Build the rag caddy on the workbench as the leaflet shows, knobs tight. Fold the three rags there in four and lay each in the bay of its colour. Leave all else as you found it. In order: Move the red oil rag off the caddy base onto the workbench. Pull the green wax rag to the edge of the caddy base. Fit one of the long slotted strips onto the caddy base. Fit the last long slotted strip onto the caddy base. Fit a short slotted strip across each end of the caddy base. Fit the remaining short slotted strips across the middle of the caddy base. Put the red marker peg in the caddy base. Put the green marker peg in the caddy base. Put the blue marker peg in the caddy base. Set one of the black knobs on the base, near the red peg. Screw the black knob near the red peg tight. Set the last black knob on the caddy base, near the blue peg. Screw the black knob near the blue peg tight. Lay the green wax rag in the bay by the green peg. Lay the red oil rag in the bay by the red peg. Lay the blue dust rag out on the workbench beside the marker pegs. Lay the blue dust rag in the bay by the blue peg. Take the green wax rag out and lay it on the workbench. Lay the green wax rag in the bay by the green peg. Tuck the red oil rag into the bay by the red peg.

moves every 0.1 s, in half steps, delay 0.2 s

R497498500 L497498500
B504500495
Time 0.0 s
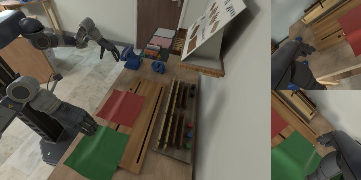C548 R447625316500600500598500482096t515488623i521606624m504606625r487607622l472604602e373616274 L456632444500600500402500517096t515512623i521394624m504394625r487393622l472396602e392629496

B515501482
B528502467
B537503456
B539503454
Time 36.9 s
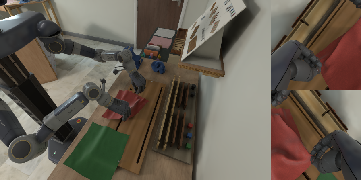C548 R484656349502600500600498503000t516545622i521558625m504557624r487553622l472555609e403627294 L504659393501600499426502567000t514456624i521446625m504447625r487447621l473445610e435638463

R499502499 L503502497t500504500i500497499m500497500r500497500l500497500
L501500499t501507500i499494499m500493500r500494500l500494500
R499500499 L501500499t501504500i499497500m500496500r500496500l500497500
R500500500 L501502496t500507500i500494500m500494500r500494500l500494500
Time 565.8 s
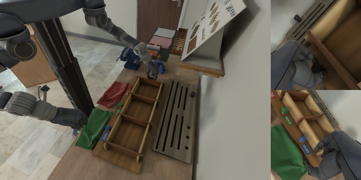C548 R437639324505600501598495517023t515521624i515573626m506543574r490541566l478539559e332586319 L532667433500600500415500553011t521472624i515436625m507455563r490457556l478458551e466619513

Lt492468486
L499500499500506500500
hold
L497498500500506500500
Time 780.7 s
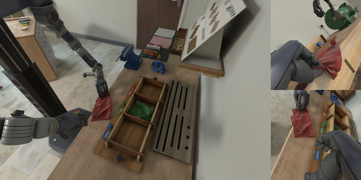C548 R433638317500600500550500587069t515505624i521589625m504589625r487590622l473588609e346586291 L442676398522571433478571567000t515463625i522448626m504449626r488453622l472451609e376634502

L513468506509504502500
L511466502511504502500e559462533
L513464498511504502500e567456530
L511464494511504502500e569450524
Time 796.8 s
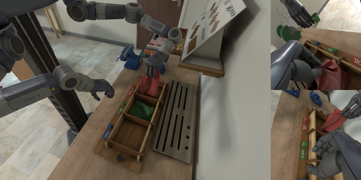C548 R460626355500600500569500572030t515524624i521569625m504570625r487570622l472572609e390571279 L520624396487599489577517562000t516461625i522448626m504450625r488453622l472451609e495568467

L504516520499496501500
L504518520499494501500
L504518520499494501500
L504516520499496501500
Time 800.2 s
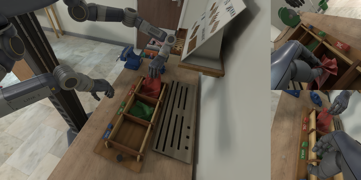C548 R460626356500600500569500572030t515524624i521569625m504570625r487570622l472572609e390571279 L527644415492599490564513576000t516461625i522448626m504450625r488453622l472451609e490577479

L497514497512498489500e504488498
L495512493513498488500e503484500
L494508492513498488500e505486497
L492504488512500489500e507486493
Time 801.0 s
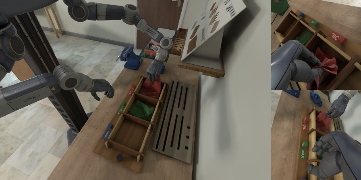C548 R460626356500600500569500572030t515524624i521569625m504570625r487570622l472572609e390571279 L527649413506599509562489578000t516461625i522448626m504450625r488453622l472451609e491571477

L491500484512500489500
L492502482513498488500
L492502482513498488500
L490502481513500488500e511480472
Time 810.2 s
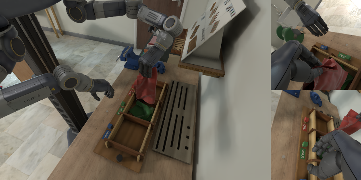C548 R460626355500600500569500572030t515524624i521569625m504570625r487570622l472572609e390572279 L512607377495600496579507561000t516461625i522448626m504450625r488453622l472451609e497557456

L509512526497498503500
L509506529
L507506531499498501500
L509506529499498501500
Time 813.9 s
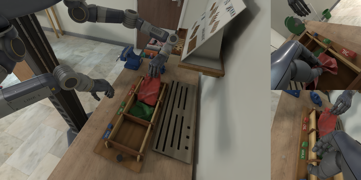C548 R460626355500600500569500572030t515524624i521569625m504570625r487570622l472572609e390572279 L526639412484597482565524572000t516461625i522448626m504450625r488453622l472451609e491578475

L498512509e502500494
L498512509499498501500
L498512509
L498512509
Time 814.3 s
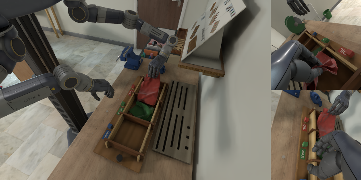C548 R460626356500600500569500572030t515524624i521569625m504570625r487570622l472572609e390572279 L526642414483597481563526573000t516460625i522448626m504450625r488453622l472451609e491579476

L498512509499498501500
L498512509
L499512510497498500500
L501510511
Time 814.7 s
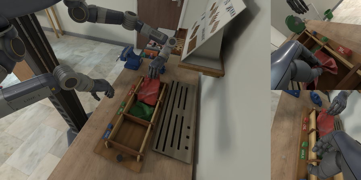C548 R460626356500600500569500572030t515524624i521569625m504570625r487570622l472572609e390572279 L526645415482596480562527573000t516460625i522448626m504450625r488453622l472451609e490581476

L501508514499498501500
L499508513499498501500
L501506514499498501500
L502506515499496501500
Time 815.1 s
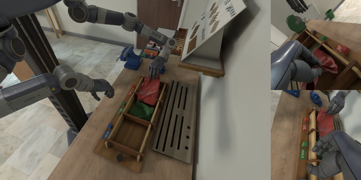C548 R460626356500600500569500572030t515524624i521569625m504570625r487570622l472572609e390572279 L527647418482596478561528574000t516460625i522448626m504450626r488453622l472451609e489583476

L502504515
L501504514497498500500
L501504511
L499502507499498501500
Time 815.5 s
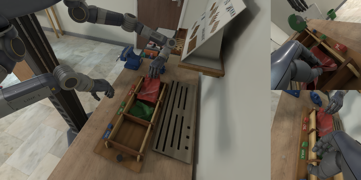C548 R460626356500600500569500572030t515524624i521569625m504570625r487570622l472572609e390572279 L528649421482595477559530575000t516460625i522448626m504450626r488453622l472451609e489584476

L497500503
hold
hold
hold
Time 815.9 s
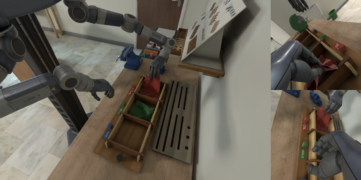C548 R460626356500600500569500572030t515524624i521569625m504570625r487570622l472572609e390572279 L528650422481595475558531575000t516460625i522448626m504450626r488453622l472451609e489585476

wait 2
L497500500504500498500
L497504497508500497500
L495508493510502495500
L494510492511502494500
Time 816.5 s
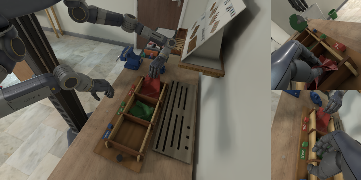C548 R460626356500600500569500572030t515524624i521569625m504570625r487570622l472572609e390572279 L528650422481595476558530575000t516460625i522448626m504450626r488453622l472451609e489585476

L494508492514500494500
L495506490515500492500e506484500
L494504486515500492500e507482498
L492504485514500494500e503486497
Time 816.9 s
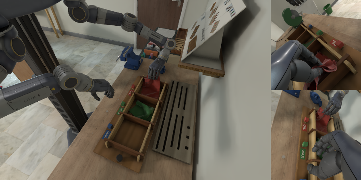C548 R460626356500600500569500572030t515524624i521569625m504570625r487570622l472572609e390572279 L527652421486598487560519578000t516460625i522448626m504450625r488453622l472451609e489582477

L492504485514498494500
L493500483512498492500
L491500484512500492500
L491500484514500494500
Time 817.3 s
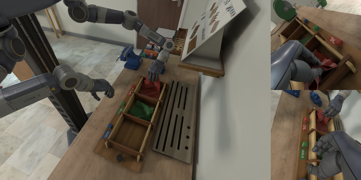C548 R460626356500600500569500572030t515524624i521569625m504570625r487570622l472572609e390572279 L527654418491600498560507579000t516461625i522448626m504450625r488453622l472451609e490579477

L492502482515500492500
L493500481515498492500
L492502482514498494500
L492502482514498494500
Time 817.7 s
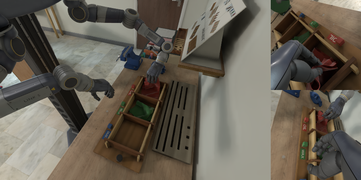C548 R460626356500600500569500572030t515524624i521569625m504570625r487570622l472572609e390572279 L526654414497600509560495580000t516461625i522447626m504450625r488453622l472451609e492577475

L492502482512498492500e513484477
L493502483512498492500
L492502482512500495500
L492502482512498495500
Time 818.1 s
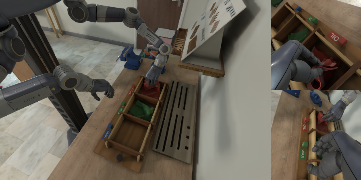C548 R460626355500600500569500572030t515524624i521569625m504570625r487570622l472572609e390572279 L525655410502598519559484579000t516461625i522448626m504450625r488453622l472451609e493573471

L493502481514498494500
L492502482514498494500
L492502482511498494500
L493502483512498492500
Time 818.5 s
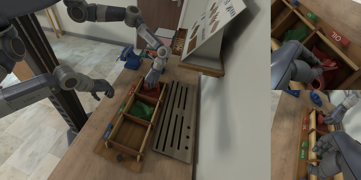C548 R460626355500600500569500572030t515524624i521569625m504570625r487570622l472572609e390572279 L524656406505596529557473578000t516461625i522448626m504450625r488453622l472451609e495571465

L493502483514498494500
L492504482514498494500
L492504482514498494500e505488461
L493504483514498494500
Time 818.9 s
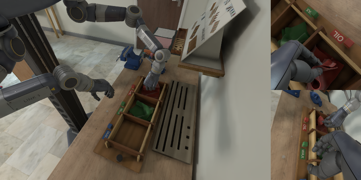C548 R460626355500600500569500572030t515524624i521569625m504570625r487570622l472572609e390572279 L523656403509592538554463576000t516461625i522448626m504450625r488453622l472451609e496570459

L494502486511498494500
L494502492507498495500
hold
L499500501
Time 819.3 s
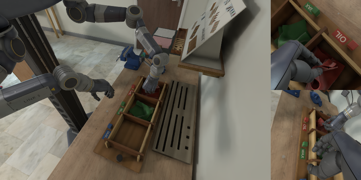C548 R460626355500600500569500572030t515524624i521569625m504570625r487570622l472572609e390572279 L522657399513587547551454573000t516461625i522448626m504450625r488453622l472451609e497568453

hold
hold
L496496499504500498500
L496494496507500495500
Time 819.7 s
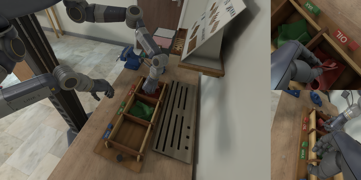C548 R460626355500600500569500572030t515524624i521569625m504570625r487570622l472572609e390572279 L522657399513587547550453572000t516461625i522448626m504450625r488453622l472451609e497568452

L497494495508502494500
L495494493509502492500
L495492493511502491500
L495490493511502491500
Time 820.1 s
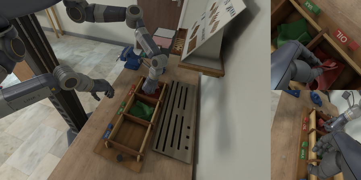C548 R460626355500600500569500572030t515524624i521569625m504570625r487570622l472572609e390572279 L521657398515585551550449570000t516461625i522448626m504450625r488453622l472451609e497567450

L495492493511502491500
L495494493512502489500
L495494493512502489500
L495492493511502491500e496486472
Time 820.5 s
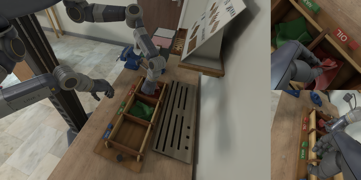C548 R460626355500600500569500572030t515524624i521569625m504570625r487570622l472572609e390572279 L521655397522578558546439564000t516461625i522447626m504450625r488453622l472451609e497564443

L495492493509502490500
L495494493509504490500
L494494495511504491500
L497494495511502491500
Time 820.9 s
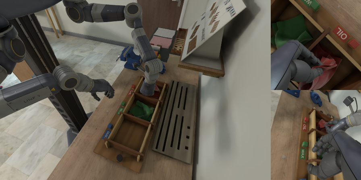C548 R460626355500600500569500572030t515524624i521569625m504570625r487570622l472572609e390572279 L521653395529571564542430558000t516461625i522447626m504450625r488453622l472451609e496561438

L497494495508502494500
L497496497507500495500
L499498501503500497500
hold
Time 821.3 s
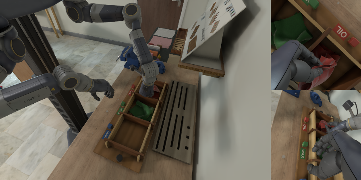C548 R460626355500600500569500572030t515524624i521569625m504570625r487570622l472572609e390572279 L520652393534564568539424552000t516461625i522447626m504450625r488453622l472451609e495560433

hold
hold
L499502507495500503500
L501506511491500508500
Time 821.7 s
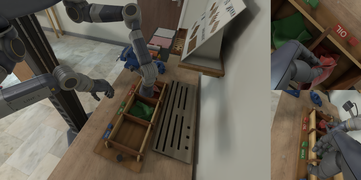C548 R460626355500600500569500572030t515524624i521569625m504570625r487570622l472572609e390572279 L521652394535564569539423551000t516461625i522447626m504450625r488453622l472451609e495560433

L501508514489498509500
L501508514489498506500
L501508514488498508500
L501508514488498508500
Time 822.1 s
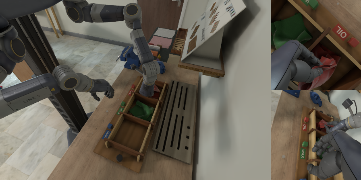C548 R460626355500600500569500572030t515524624i521569625m504570625r487570622l472572609e390572279 L521654395531570565542429556000t516461625i522447626m504450625r488453622l472451609e496562439

L502508515489500509500e503506521
L502506513491500508500
L500502508
L499500504497500500500
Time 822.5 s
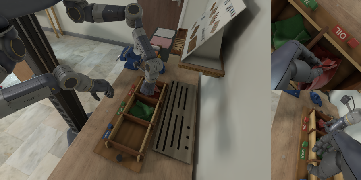C548 R460626355500600500569500572030t515524624i521569625m504570625r487570622l472572609e390572279 L521656398526577559546437562000t516461625i522447626m504450625r488453622l472451609e497563445

hold
hold
hold
L497498503t501481493i498513495m500504498r500499500l500499500
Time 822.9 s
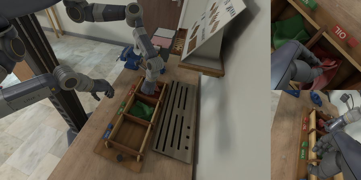C548 R460626355500600500569500572030t515524624i521569625m504570625r487570622l472572609e390572279 L522656398525578557546438564000t516461625i522447626m504450625r488453622l472451609e497563446

L498498506t500490496i498507497m500500498r500496500l500496500
L499496507t499501499i499494500m500493500r500490500l499489501
L502494507503500500500t499501500i499498499m500495500r500493500l499493500
L502492507t499508500i499492498m500490500r500493499l500492500
L500492506501500499500t499505500i499496499m500495500r500495500l501496499
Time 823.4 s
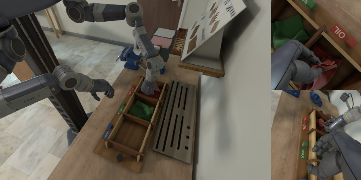C548 R460626355500600500569500572030t515524624i521569625m504570625r487570622l472572609e390572279 L522656399525578558546438563001t515461624i522444626m504445625r488445622l472442610e497563446

L497492503503500497500t500508500i500493500m500493500r500492500l500493500
L496492499504500496500t500504500l500495500
L495488493505502494500t500506500i500495500m500495500r500493500l500494500
L494486489507502493500r500496500
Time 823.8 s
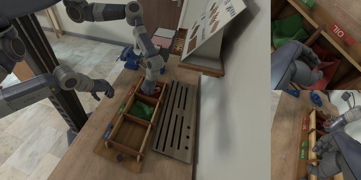C548 R460626355500600500569500572030t515524624i521569625m504570625r487570622l472572609e390572279 L522654399527576559545436562017t515469624i521437625m504437625r488437621l472435609e497561446

L491486486507502493500t500505500i500495500m500496500r500495500l501495500
L492486485505502491500m500496500
L494486486502502494500t500503500i500496500m500496500r500497500l500496500
L492484488501502496500t500503500i500497500m500497500r500497500l500497500
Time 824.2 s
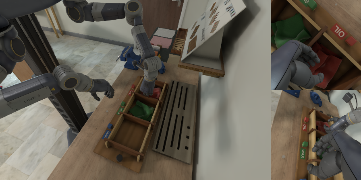C548 R460626355500600500569500572030t515524624i521569625m504570625r487570622l472572609e390572279 L521651396532571562542430558027t515474624i521432625m504432625r488431622l473429609e497559441

L492484488500502497500
L494484489499502499500t500503500i500498500m500498500r500498500l500498500
L494484489499502499500
L492484491499502499500r500499500
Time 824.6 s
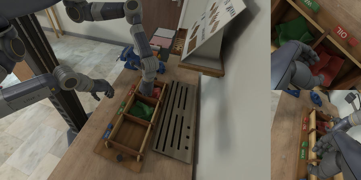C548 R460626355500600500569500572030t515524624i521569625m504570625r487570622l472572609e390572279 L520648393534571562541429557033t514477624i521429625m504429625r488428622l473426609e496557440

L492482491494502500500l500499500e500488497
L493480493493502502500t501501500i500499500m500499500r500499500l500499500
L493480496492502503500
L491480498489500503500t500501500m500499500r500499500l500499500
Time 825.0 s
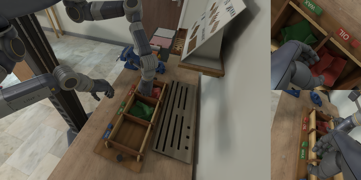C548 R460626355500600500569500572030t515524624i521569625m504570625r487570622l472572609e390572279 L519644391535572559542431559036t515479624i521428625m504428625r488427622l472425609e496554440

L491478498489500503500
L490478496489500503500t500501500i500499500m500499500r500499500l500499500
L491480498489500503500
L491480498490500502500t500501500l500499500
